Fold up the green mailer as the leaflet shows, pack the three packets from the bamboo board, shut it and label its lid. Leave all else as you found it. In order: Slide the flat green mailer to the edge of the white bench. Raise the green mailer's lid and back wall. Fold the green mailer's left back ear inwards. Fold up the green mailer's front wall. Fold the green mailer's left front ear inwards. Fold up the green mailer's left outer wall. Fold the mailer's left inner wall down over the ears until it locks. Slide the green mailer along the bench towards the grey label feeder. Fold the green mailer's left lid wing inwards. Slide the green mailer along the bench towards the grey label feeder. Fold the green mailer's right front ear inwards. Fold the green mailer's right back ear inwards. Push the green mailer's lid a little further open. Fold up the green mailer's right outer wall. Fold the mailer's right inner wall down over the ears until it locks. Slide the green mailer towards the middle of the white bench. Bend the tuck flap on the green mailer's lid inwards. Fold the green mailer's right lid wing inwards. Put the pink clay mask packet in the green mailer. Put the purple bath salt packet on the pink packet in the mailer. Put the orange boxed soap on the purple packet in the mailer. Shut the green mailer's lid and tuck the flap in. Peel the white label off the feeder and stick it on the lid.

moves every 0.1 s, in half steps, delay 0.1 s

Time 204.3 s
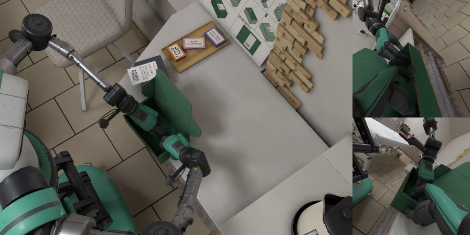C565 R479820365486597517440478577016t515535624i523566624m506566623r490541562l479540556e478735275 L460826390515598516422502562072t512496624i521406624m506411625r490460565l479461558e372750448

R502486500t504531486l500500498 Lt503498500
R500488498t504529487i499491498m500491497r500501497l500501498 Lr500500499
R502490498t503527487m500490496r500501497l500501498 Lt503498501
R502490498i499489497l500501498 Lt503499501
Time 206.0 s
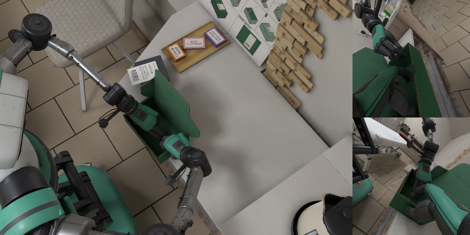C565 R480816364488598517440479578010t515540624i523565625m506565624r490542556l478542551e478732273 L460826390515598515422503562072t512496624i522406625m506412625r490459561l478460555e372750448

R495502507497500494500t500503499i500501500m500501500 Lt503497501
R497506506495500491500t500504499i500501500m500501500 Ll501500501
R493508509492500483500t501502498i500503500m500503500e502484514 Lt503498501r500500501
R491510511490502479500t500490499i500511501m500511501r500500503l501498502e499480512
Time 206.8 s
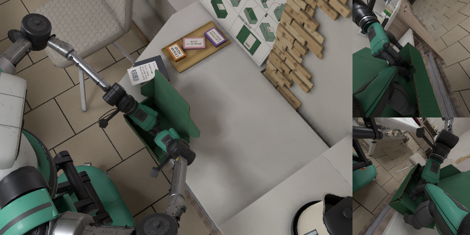C565 R477818367512599506439502579047t515520624i523583626m506581625r490541560l478540554e478724278 L460826390515598516422502562071t511495624i522405625m506413625r490459563l479460557e372750447

R500520502492500481500t500502501i501497500m500496500r500500504l500500502e499480530 Lr500500497l500499498
R500522502492498485500t500504501i500493500 Lt504492500l500499498
R498524500492498487500t500501501i500496501m500501500r500500502l501499502 Lt504495501i501507501m500499500r500499498
R498518502t500503500i500494500e499490524 Lt504497501i502506501m500498500
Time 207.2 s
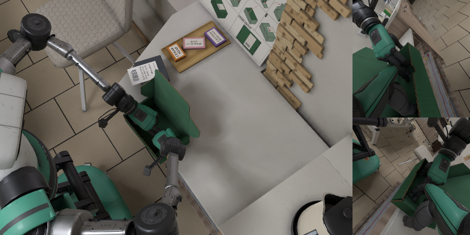C565 R478821367525597501440514579047t515518624i524583625m506576625r490540565l478540558e478720284 L459826390515598516422502562069t511494624i522404625m506415625r490459559l478459554e371750448

R498510502i500495500r500500501e499498512 Lt504498500r500499501l501501501
Rt500504500i500495500l500500501e499496510 Lt504498500i502505500m500498500r500500502l501501502
Rt500503500i500495500e499496512 Lt504495500i502506500m500501500
Rt500503500i499500500 Lt504496501m500501500
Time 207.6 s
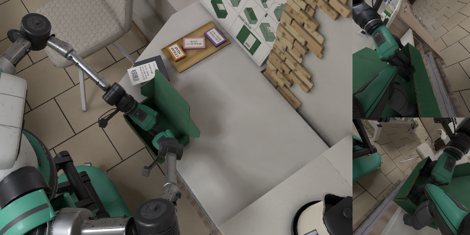C565 R478823367528596500441517579040t515520624i524577625m506574625r490540566l479539559e478719285 L460826390516598515422503562071t512495624i522405626m506413625r490458559l479460554e371750448

Rt500503500i500501500 Lt504497501i501505500m500499500
Rt500503500i500501500 Lt504498501r500500501
Rt500503500 Lt504499501l500500501
Rt500503500 Lr500501502l500501502
Rt500503500 Li502504500r500501502
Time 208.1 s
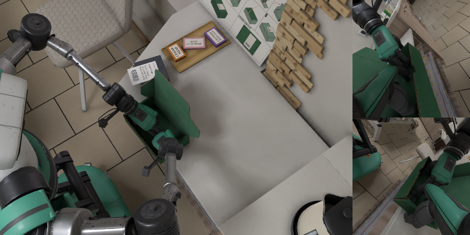C565 R478823367528596500441517579036t515525624i524577625m505574625r490540566l479539560e478719285 L460826390515598515422502562071t511494624i522404625m506412625r490459561l479460555e371750448

Rt500503500 Lt504498500i502505500
Rt500503500 Lt504496501i501506501m500501500r500500499l500500499
Rt500503500 Lt504495501m500502500r500499498l500499498
Rt500503500 Lt504496501m500501500
Rt500503500
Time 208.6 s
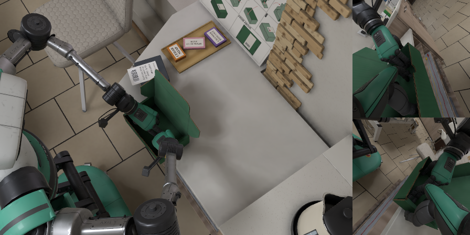C565 R478823367528596500441517579032t515529624i524577625m505574625r490540566l479539560e478719285 L460825390515598515422502562071t511494624i522404625m506413625r490459562l478460556e371750448

Rt500503499i500497500m501498500 Lt504493500i501507500m500501500r499499498l501500499
Rt501515495i499491499m500492498r500500498l500501498 Lt504492500m500502500l500499498
Rt502526489i498486497m500487495r500500497l501500497 Li501508500r500499497
Rt503529487i499486497m500488495l501501497 Lt504494501i502507501m500501500l500499498
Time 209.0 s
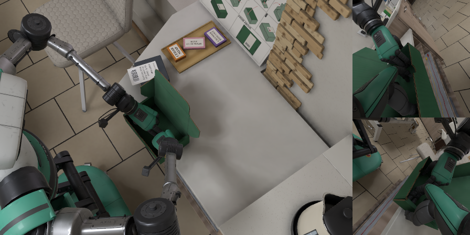C565 R478823367528596500440518578024t515531624i523572625m506569624r490540565l478539559e478719285 L460826390515598515422502562070t511495624i522405625m506414625r490458559l478459554e372750448

R500502504498500498500t504530487m500488496r500500497l501501497 Lt504495501i502506501m500499500r500500499l501500499
R500500502e500502500 Lt504496501i502505501m500498500r500501501l501501501
R502500500t503530487m500491497r500500497l500500498e502514486 Lt504497501i502504501m500497500r500501502l501501502
R502500500r500500497l500500498 Lr500501503l500501503
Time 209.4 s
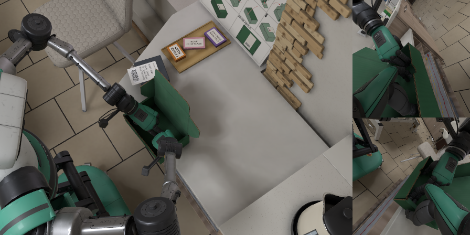C565 R478823366529596498441519578018t516533623i523567624m506566623r490541562l479540555e478719286 L460826390515598515422502562071t511496624i522405625m506414625r490458558l479459553e372750448

R504500498r500500497l500500498 Lr500500503
R504500498500500502500r500501497l500501498e501510488 Lt504493500i501505501m500502500
R504500498t503527488l500501498e502518480 Lt504489500i501507501m500504500r500500499l500500499
R506498495r499501498e502518480 Lt504486500i501509501m500505500r500500497l501499498
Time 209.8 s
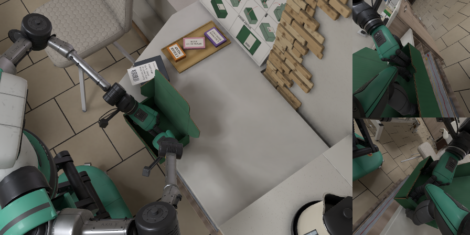C565 R478823366529596498440519578016t516536623i523567624m506566623r490543558l479541553e478721283 L460825390515598515422502562071t512495624i522405625m506413625r490459562l478460556e372750448

Rt503525488i499492498m499491497r499500498l500501499e500512486 Lt504489501i501508501m500502500
R504500498t503526488i499488497m499487496l500501499 Lt504492501i501507501m500499500r500499497l500499498
Lt504494501i501506501m500497500
Rt503526488 Lt504496500i501505500m500497500r500499500
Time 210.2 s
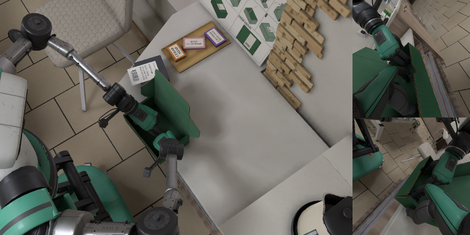C565 R479823365529596499440519578012t516539622i524566624m506565624r489544556l478542551e478723281 L460825390515598515422502562070t511495624i522405625m506415625r490458558l479459553e372750448

Rt503526488i498489497m500489496 Lt504497500r500500502l501501501
Rt503527487m500489496 Lt504496500i501505501l501501502
Lt504497501m500499500r500501502
Li501504501r500501502l500500502
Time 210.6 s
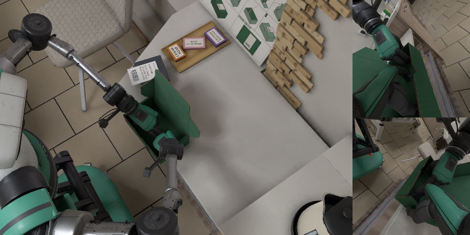C565 R479823365529596498440520578008t516540623i523563624m506562624r489544556l478542551e478723281 L460826390515598515422502562071t511496624i522405625m506413625r490458560l479460554e372750447

Lt504498501m500499500r500501502l500500502
R502498500 Lt504497500
R502494500i499493498 Lt504494500i501505501m500501500
R502490500e500510482 Lt504493500i501506501r499499499l500500499
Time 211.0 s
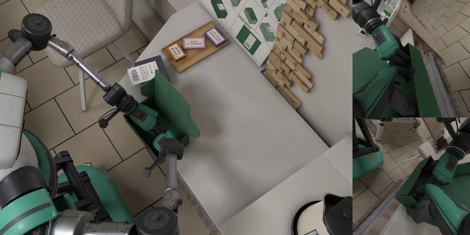C565 R479823365529596498440520578007t516540623i523563624m506561624r489544556l478542551e478723281 L460826390515598515422502562072t511496624i522405625m506412625r490459562l479460556e372750447

R502486502505500507500t503527487i499490498m500489496e499520474 Lt504494501i501505501r499499498l500500498
R502486504508500513500i500490497e499526470 Lt504496501
R502484504508500519500t502526487m499489495e499532470 Lt504497501i501504501m500499500r500501500l501500500
R502490502511500525500t501526487i499489496m499487494e497538470 Lr500501501l501500501
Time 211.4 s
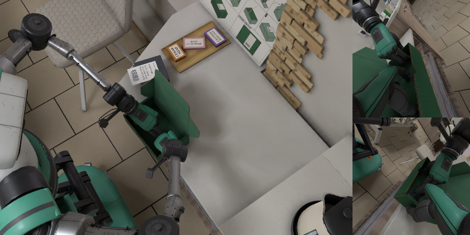C565 R479821364523597501439514578004t517543623i523562624m507561624r489543556l478542551e478727277 L460826390515598515422502562072t512496624i522406625m506413625r490458560l478460554e372750447

R504490504513500527500e495538470 Lt504497500r500500502l501500502
R506488503513500527500 Lt504495501
R504490500511500527500 Lt503493501i502505501m500501500
R506490499511500527500t502529485i499492497m499489495 Lt504495501i502504501r500500499l500500499
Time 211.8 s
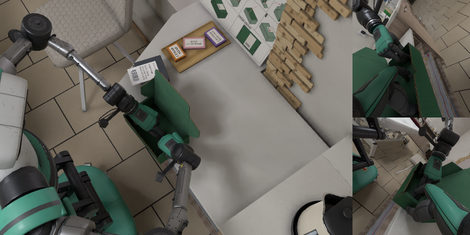C565 R480820364505599509438496578004t516542623i523561624m506560624r489543556l478542551e477735271 L460826390515598515422502562072t511496624i522406625m506413625r490459562l479460556e372750448

R506494499511500527500 Lt504494501i502505501
R506496501511500525500i498490497m499488494 Lt504492500i501506501m500501500r500500498l500500498
R504496502508500517500 Lt504491500m500502500r500499497l500499498
Li501507501l500499498
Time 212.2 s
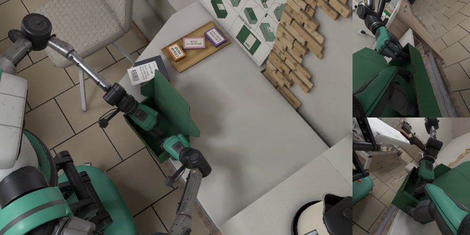C565 R480820364487598517440478577004t514542623i523561624m506561625r489543556l478542551e476742270 L460826390515598515422502562071t511495624i522405625m506414625r490459560l479460555e372750448

Lt504492501i501506501r500499498l500499498
Lt504494501m500499500
Lt504496501i502505501m500498500r500500501l501500500
Lt504497500m500497500r500501502l501501502
R500500502 Lm500498500r500501503
R500508502 Lt504494501m500501500l500501502
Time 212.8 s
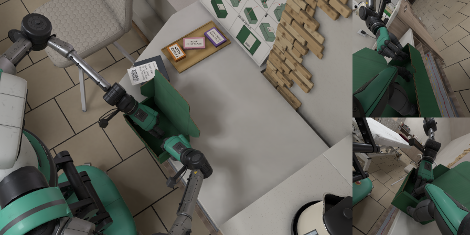C565 R480820364486597518440477577004t514542623i523561625m505561625r489543556l478542551e476743270 L460826390515598515422502562071t511496624i522405625m506413625r490458559l479459553e372750448

R500518502 Lt504495501m500501500r500500501
R500530502
R500538502t504528486i499490496m500487493
R500538500i499489496 Lt504494501i502506501r500500499l501500499
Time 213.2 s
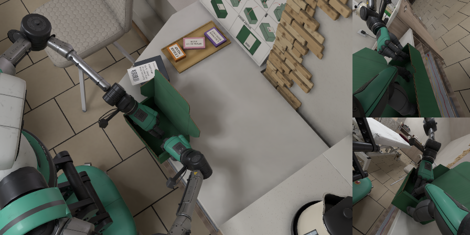C565 R480820364487597519440477576004t515542623i523561625m505561625r489543557l478542551e476744270 L460826390516598516422502562071t511495624i522405625m506413625r490459561l478460555e372750447

hold
Lr500499498l500499499
Lt505492500i502507501m500502500r500499498l500499499
Lt505489500i502509501m500503500r500499498l500499498
Lt505488500r500499497
